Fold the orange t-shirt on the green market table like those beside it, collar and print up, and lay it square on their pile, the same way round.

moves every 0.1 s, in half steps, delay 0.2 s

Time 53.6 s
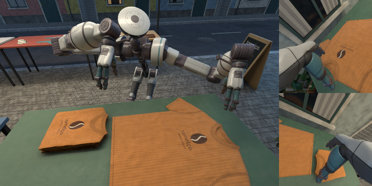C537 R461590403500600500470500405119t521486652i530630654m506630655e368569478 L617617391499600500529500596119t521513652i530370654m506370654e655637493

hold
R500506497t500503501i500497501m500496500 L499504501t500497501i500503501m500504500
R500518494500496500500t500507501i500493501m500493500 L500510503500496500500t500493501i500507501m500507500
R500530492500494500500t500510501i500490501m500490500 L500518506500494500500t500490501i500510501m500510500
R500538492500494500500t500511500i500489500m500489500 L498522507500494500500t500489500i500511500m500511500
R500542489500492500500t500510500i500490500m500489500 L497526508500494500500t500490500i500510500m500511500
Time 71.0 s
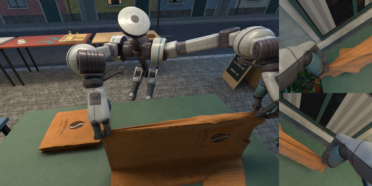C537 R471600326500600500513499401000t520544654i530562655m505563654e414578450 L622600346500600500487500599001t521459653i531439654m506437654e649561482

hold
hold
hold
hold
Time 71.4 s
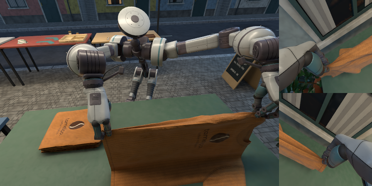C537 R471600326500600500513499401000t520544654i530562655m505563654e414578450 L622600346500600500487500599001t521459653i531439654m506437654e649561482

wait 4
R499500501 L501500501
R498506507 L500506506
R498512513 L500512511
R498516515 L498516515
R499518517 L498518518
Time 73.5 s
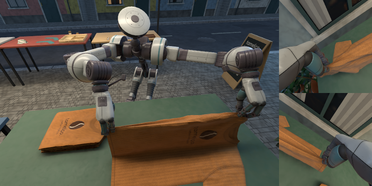C537 R469618344500600499513499401000t520544654i530562655m505563654e392588457 L620618363500600499487501599001t521459653i531439654m506437654e658610486

R494540544497500500500 L494542544499500499500e488590514
R495542545497500500500 L497542544496500498500e488588522
R495544545497500500500 L498544545496500498500e485586525
R497546544496500498500 L497546544496500498500
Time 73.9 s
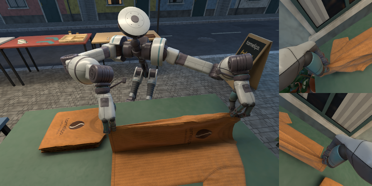C537 R468626352500600497512497401000t520544654i530562655m505563654e383593461 L619626372500600497487503599001t521459653i531439654m506437654e655632488

R495546545496500498500 L495546545
R494544546496500498500 L495546545496500498500
R495544548496500501500 L494544546496500498500
R494546546496500501500 L494546546496502498500
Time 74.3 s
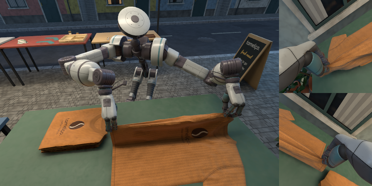C537 R467635361501600494512494401000t520544654i530562655m505563654e375598467 L619635381501600493487507599001t521459653i531439655m506437654e651649495

R495544545494500500500 L495544545496502498500
R495544545494500497500 L495544545494500500500
R495544548493500498500 L494542546493500498500
R495542548494498500500 L494542546493500498500
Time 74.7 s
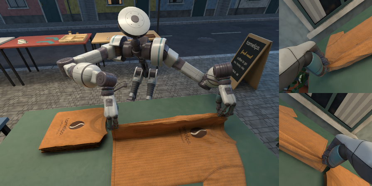C537 R466644370501599489512489401000t520544654i530562655m505563654e368604472 L618644390501599489487511599001t521459653i531439655m506437654e647663504

R495542548494498500500 L495542545494500500500
R495538545494500500500 L497538544494500500500
R497536547493500498500 L495536545493500498500
R497530547492500500500 L497532547493500498500
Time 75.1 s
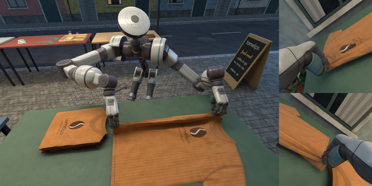C537 R465653380502599484512484402000t520544654i530562655m505563654e362610478 L617652399502599484487516598001t521459653i531439655m506437654e641675516

R495528548492500500500 L495530548493500498500
R495526545492500500500 L495526545492500500500
R495524545493500498500 L494522544492500500500
R495522542494500500500 L495520542493502498500
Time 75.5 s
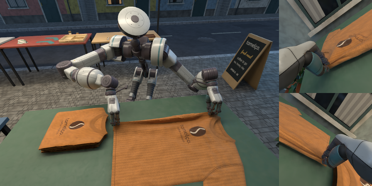C537 R464658389502597478512478403000t520545654i530562655m505563654e357616484 L616658409503597478487522597000t521459653i531439655m506437654e634685529

R497516541496500498500 L497516541
R497514538497500500500 L497514538497500500500
R497510535e487500518 L497512535
R497510532 L497510532
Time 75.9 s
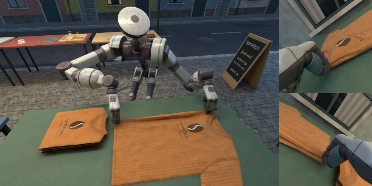C537 R463662397503597474512474404000t520545654i530562655m505563654e353620490 L615661417504597474488526596000t521459653i531439655m506437654e628690539

R497508530 L497508530
R498508527 L498506527
R498506524 L498506524
R498506521 L499504520
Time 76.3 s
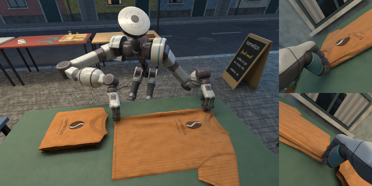C537 R463663403503596474512474404000t520545654i530562655m505563654e351620493 L614663423504596474488527596000t521459653i531438655m506437654e625692546

R498506515 L499502514
hold
hold
hold
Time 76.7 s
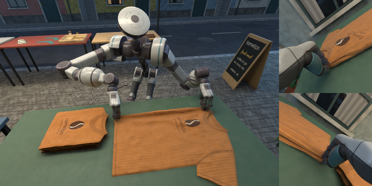C537 R463663406503596474512474404000t520545654i530562655m505563654e350620494 L614664426504596474488526596000t521459653i531438655m506437654e623693549

hold
Rt505533486i499479490m502492495 Lt504467487i497520490m500509495
R500500500t504517493i500494497m501503499 Lt502482494i498505497m500498498
Rt502494499i500514501m500518501 L500498500t501503499i499485501m500487500
R500500500t502482500i500522501m500523501 Lt500514500i499478501m501482500
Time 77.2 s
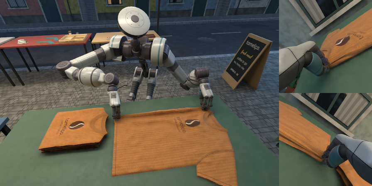C537 R463663406503596474512474404000t520545653i529562655m506563654e350620494 L614664426504596474488526596001t521458653i531438655m506437654e623693549

R499500501t502479501i500525499m500521501 L500496503t501518501i499476499m500483500
R499496501t500482501 Lt500514501m500485500
R500494503t500495500i500507499m500504500 L500496503t500505500i500493499
Ri500501500 L500496503i500499500m500496500
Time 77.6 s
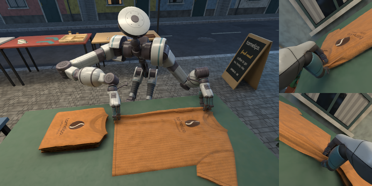C537 R462663407503597474512474404036t522529653i530585655m506587655e350620494 L614663426504596474488526596034t521470653i530415655m506418654e624693549

R500496503t500502500m500499500 L500496503t500499500
R500494503i500499500 L499496501
R500492503 L499494501
R501494501 L500492503
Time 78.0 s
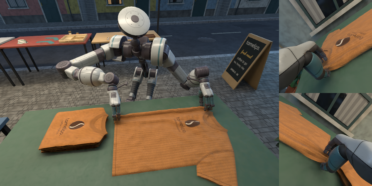C537 R462662407503597474512474404041t522527653i530589655m506589655e350619494 L614662427504596474488526596041t521473653i530412654m506412654e624692549

R499490501 L500490503
R500486503 L500486503
R499478501 L500478503
R500474500 L500472500
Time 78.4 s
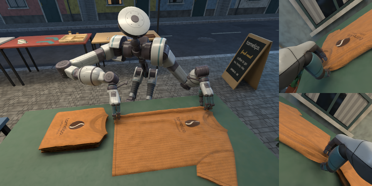C537 R462661407503597474512474404041t522527653i530588654m506588655e350618494 L614661427503596474488526596040t521472653i530412654m506412654e625692548

R502466496 L500466497
R502460493 L500462494
R502458487 L502458487
R502460485 L502460485
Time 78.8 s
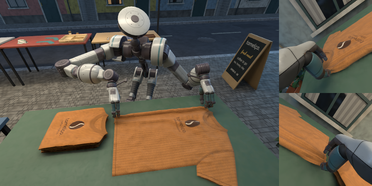C537 R462655407503597474512474404041t522527653i530588654m506588655e350615493 L614655427504596474488526596040t521472653i530412654m506412654e629688543

R502474487 L502474487e517486468
Le505496485
hold
L500500500500500500500
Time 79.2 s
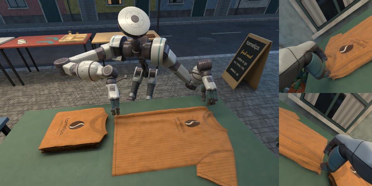C537 R463648405503597474512474404041t522527653i530588654m506588655e351612492 L614648425503597474488526596040t521472653i530412654m506412654e633685537

hold
R500500494 L500500494
R502498485503500500500 L502498485503500500500
R504496472504500502500 L502496473
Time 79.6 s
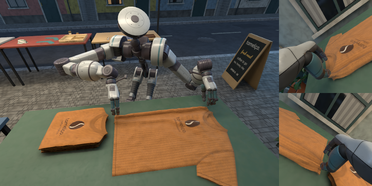C537 R463648405503597474512474404041t522527653i530588654m506588655e351612492 L614648425503597474488526596040t521472653i530412654m506412654e633685537

R504496461506500500500e515484478 L503496462506500500500
R505498455506500500500 L505498455506500500500
R502496449506500500500 L505496449507500502500
R505496444507500502500 L505496444507500502500
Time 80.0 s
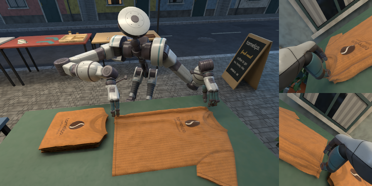C537 R463648399503597477512477403041t522527653i530588654m506588655e354609488 L615648419503597477488523596040t521472653i530412654m506412654e638680530

R505496438507500502500 L505496438508500500500
R508498432508500500500 L507498434508500500500
R507498431508500500500 L506498432507500502500
R507498428508500500500 L506498429507500502500
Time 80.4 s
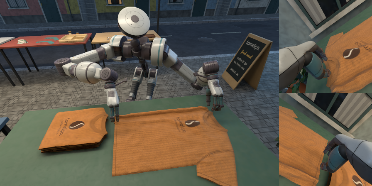C537 R465647388502598483513483402041t522527653i530588654m506588655e360608480 L616647407502599483487517598040t521472653i530412654m506412654e644672519

R507500428507500502500 L507500428507500502500
R506504429506500500500 L507504428508500500500
R506508429506500500500 L506510429507500502500
R506514432506500500500 L506514432506500500500
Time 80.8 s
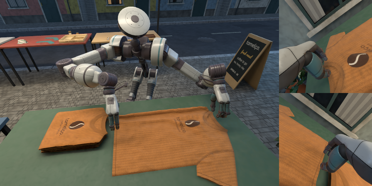C537 R466647373501599489513489401041t522527653i530588654m506588655e368606472 L617647393501599489487511599040t521472653i530412654m506412654e649661508

R507518434507500502500 L505518435506500500500
R507522439506500500500 L507522439506500500500
R505524444506500500500 L505524444504500502500
R503524451504500502500 L503524451504500502500
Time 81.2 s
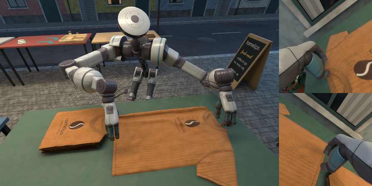C537 R468650360500600495513495401041t522527653i530588654m506588655e378606465 L618650380501600496487504599040t521472653i530412654m506412654e652651500

R505522458503500500500 L503520456
R503518465503500500500 L504520463501500501500
R503516470 L503516470501500501500
R502510479 L501510480
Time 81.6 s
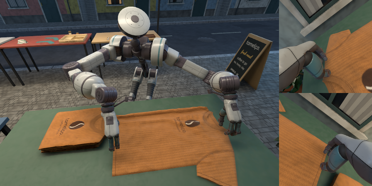C537 R469655350500600499513499401041t522527653i530588654m506588655e385608461 L619655370500600499487501599040t521472653i530412654m506412654e653645494

R502506490500500500500 L499504490500500500500
L499502499
hold
hold
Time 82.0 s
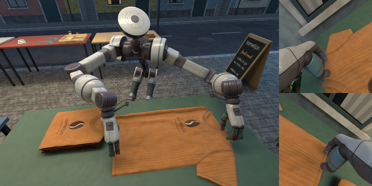C537 R469657347500600500513500401041t522527653i530588654m506588655e387608459 L620657366500600500487500599040t521472653i530412654m506412654e653643492

R500502500
R500510500 L499510499
R501520499 L499520499
R503528500 L497528500
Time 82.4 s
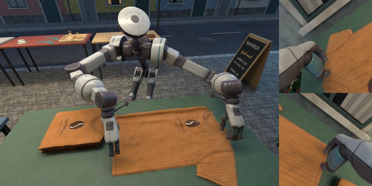C537 R469657347500600500513500401041t522527653i530588654m506588655e387609459 L620657366500600500487500599040t521472653i530412654m506412654e653644493

R503532500 L497532500
R503530500 L497530500
R503524500499502501500 L497526500
R503518500 L499518499
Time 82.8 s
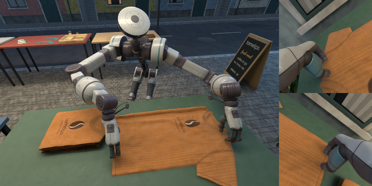C537 R470663347500600500513500401041t522527653i530588654m506588655e387612459 L619663366500600500487500599040t521472653i530412654m506412654e652647494

R501512501500500500500 L499512499
R500508500 L500508500
R500510500 L500508500
Rt500501500 L500508500
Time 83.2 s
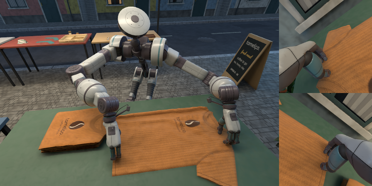C537 R470666347500600500513500401040t521527653i530588654m506588655e388613459 L619666366500600500487500599040t521472653i530412654m506412654e652648494

L501510499
hold
Ri500499500
Li501501500
Lt500501500
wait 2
L499510499
hold
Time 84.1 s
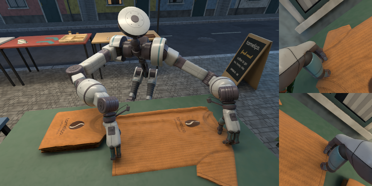C537 R470666347500600500513500401040t521528653i530588654m506588655e388613459 L619666366500600500487500599040t521472653i530412654m506412654e652648494

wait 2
Rt500503500i500497500m500497500 Lt500497500i500503500m500503500
Rt500505500i500495500m500495500 Lt500496500i500504500m500504500
Rm500495500
Rt500505500i500495500m500495500 Lt500496500i500504500m500504500
Rt500505500i500495500m500495500 Lt500496500i500504500m500504500
R500512497i500495500m500495500 Lt500496500i500504500m500504500
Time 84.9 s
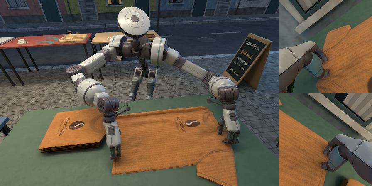C537 R470666347500600500513500401032t521531653i530583655m506583654e388613459 L619666366500600500487500599033t521470653i530416654m506416654e652648494

Rt500505500i500495500m500495500 Lt500495500i500505500m500504500
R499510499t500505500i500495500m500495500 Lt500495500i500505500m500504500
Rt500506500i500495500m500495500 Lt500495500i500505500m500504500
Rt500506500i500495500m500495500 Lt500495500i500505500m500504500
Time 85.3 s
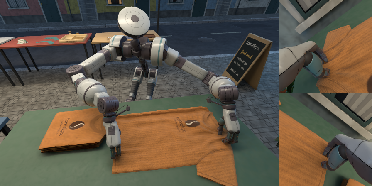C537 R470665347500600500513500401022t521535654i530578655m506577655e388613459 L619666366500600500487500599025t521466653i530421655m506421654e652648494

Rt500507500i500494500m500495500 Lt500494500i500505500m500504500
Rt500507499i500494500m500495500 L501510499t500494500i500505500m500504501
Rt500508499i500494500m500495500 Lt500494500i500506500m500504501
Rt500508499i500494500m500495500 Lt500493500i500506500m500505500
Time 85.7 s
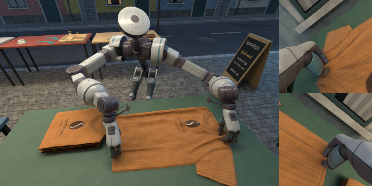C537 R470665347500600500513500401011t521540654i530572655m506571655e388613459 L619666366500600500487500599016t521462654i530426655m506426654e652648494

Ri500493500m500495500 Lt500493500i500506500m500506500
Rt500506500i500493500m500494500 Lt500492499i500506499m500506499
Rt500506500i500493499m500494500 L500510497t500497499i500507499m500506500
Rt500503499m500498499 Li499507499m500506499
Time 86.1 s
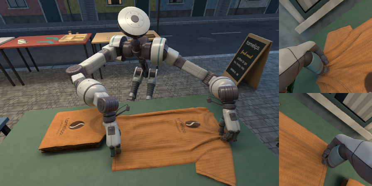C537 R470665347500600499513499401001t521544654i530566656m506566655e388613459 L619666367500600500487500599004t521457654i530432655m506432655e652648494

Rt501516495i499487496m500494497 Lm500505500
Rt503529489i498480492m501490495 Lt501492498i499505498m500502499
R500510500t504538484i498475489m501487494 Lt503479494i499512495m500505497
Lt504467488i499519491m501509495
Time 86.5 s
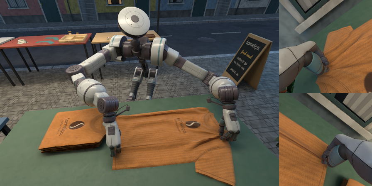C537 R470666347500600500513500401000t522545654i530564655m505563655e388613459 L619666366500600500487500599002t520458654i530436655m506436655e652648494

L501510499t505464485i499522489m501511494
hold
Lt505465485i500523489
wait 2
R499512499
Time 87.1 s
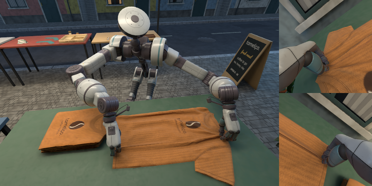C537 R470666347500600500513500401000t521545654i530561654m505561654e388613459 L619666366500600500487500599000t521455653i528435655m506436654e652648494

hold
R499510499
hold
hold
hold
hold
hold
L501512499
R499512499
L501510499
hold
R499510499
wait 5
R499502501 L503502500
R500494506 L501494504
R498486510 L501484507
R497476514 L501474513
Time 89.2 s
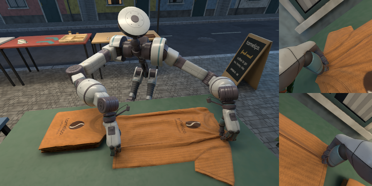C537 R470665347500600500513500401000t520546654i530560654m505561654e387613459 L619666367500600500487500599000t520455653i528435655m506436654e652648495

R496468517 L501468516
R496466520 L499466520
R498466524 L499464523
R498464527 L499462525
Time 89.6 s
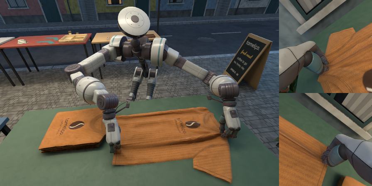C537 R470660350500600500513500401000t520547654i530559654m505561654e385610461 L619661369500600500487500599000t520455653i528435655m506436654e652647495

R496460531 L499462531
R494460535 L497460535
R494458538 L496458539
R494458541 L494458541
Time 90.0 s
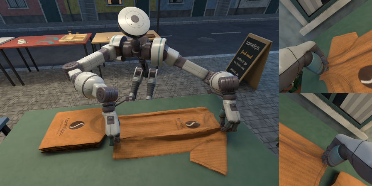C537 R469653356500600499513499401000t520547654i530559654m505561654e380606463 L619653375500600500487500599000t520455653i528435655m506436654e653648497

R494458541 L495458542
R495458542 L497458544
R495456542 L497456544
R495454542 L495456542
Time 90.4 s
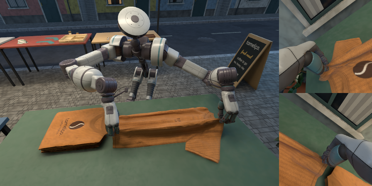C537 R468644364500600499513499401000t520547654i530559654m505561654e375602467 L617645383500600499487501599000t520455653i528435655m506436654e653649499

R494456541 L494456541
R493458539 L494458541
R496460539 L496458539
R496462537 L497460538
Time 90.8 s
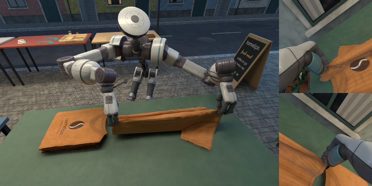C537 R467635373500600499513499401000t520547654i530559654m505561654e371597470 L616636392500600499487501599000t520455653i528435655m506436654e653649500

R497462535 L497462535
R496464534 L497464532e512476508
R496468531 L496468531e518466513
R496472528 L496470528e515472511
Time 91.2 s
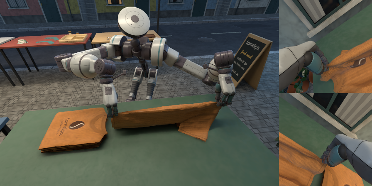C537 R466627380500600499513499401000t520547654i530559654m505561654e367593473 L616628399500600499487501599000t520455653i528435655m506436654e654647501

R499474525 L496474525e507484505
R498476521 L498478521e508482506
R498480518 L498482518e511478512
R496486517 L498486515e509480510
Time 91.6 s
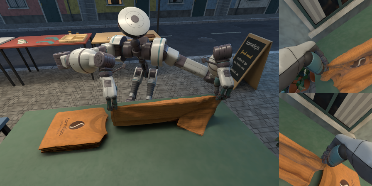C537 R465622386500600499513499401000t520547654i530559654m505561654e365591475 L615622405500600500487500599000t520455653i528435655m506436654e656643503

R498490510 L498490510
hold
hold
hold
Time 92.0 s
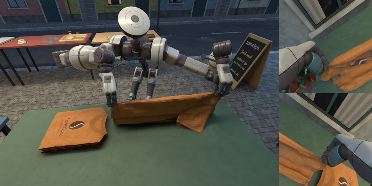C537 R464619389500600500513500401000t520547654i530559654m505561654e365589476 L614619408500600500487500599000t520455653i528435655m506436654e658641504

hold
hold
hold
hold
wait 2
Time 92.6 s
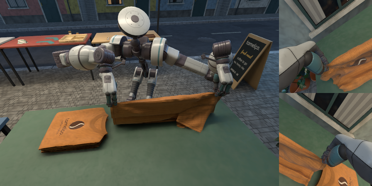C537 R464619388500600500513500401000t520547654i530559654m505561654e365589476 L614619408500600500487500599000t520455653i528435655m506436654e658641504

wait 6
R500504494503500500500 L500504494503500500500
R500510489 L502508490
R502514485506500500500 L502514485506500500500
R501518483507500502500 L502516482506500500500
R502518479507500502500 L504518478506500500500
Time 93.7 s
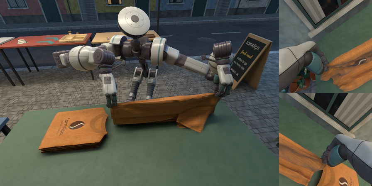C537 R465621387500600502513502401000t520547654i530559654m505561654e366590475 L615621406500600502487498599000t520455653i528435655m506436654e658639504

R502522476507500502500 L504522478507500502500
R502524473508500500500 L505526476510498502500
R501528472508500500500 L504528472510500502500
R503530470510500502500 L504528469508500500500
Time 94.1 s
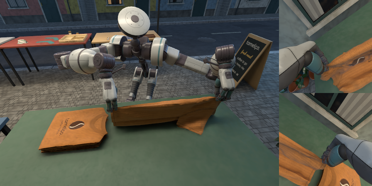C537 R465625382499600508513508401000t520547654i530559654m505561654e370591472 L615625402499600508487492599000t520455653i528435655m506436654e659636502

R503532468511500500500 L504530469510500502500
R503532468513500502500 L506532468511500500500
R504536466513500502500 L506534468513500502500
R504536466513500502500 L506536468513500502500
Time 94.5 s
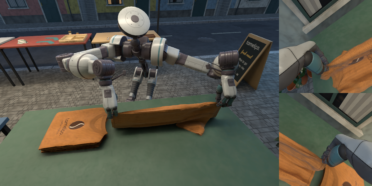C537 R466631376498599516513516402000t520547654i530559654m505561654e375594467 L616631396498599516487484598000t520455653i528435655m506436654e659631500

R504536466513500502500 L506538468513500502500
R504534466513500502500 L504536466513500502500
R504536466513500502500 L504536466513500502500
R501536466513500502500 L506534468511498500500
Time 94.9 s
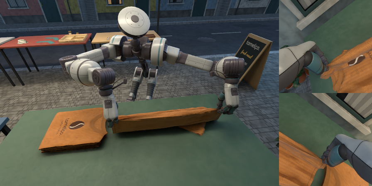C537 R467639370497597526512526404000t520547654i530559654m505561654e383596462 L617639389497597526488474596000t520455653i528435655m506436654e660622496

R503534468511500500500 L504532469511498500500
R503528468507500502500 L504528469507500502500
R504526469504500502500 L504524469504500502500
R502522473 L504522472
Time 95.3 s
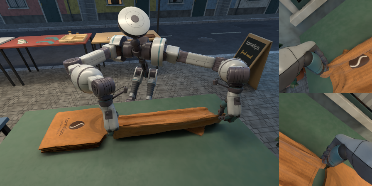C537 R468646364496594534512534407000t520547654i530559654m505561654e391598457 L618645383496594534487466593000t520455653i528435655m506436654e660611492

R504520475 L504520475500500500500
R501516475 L504518478
R501514477 L502514479
R502512482 L502510482
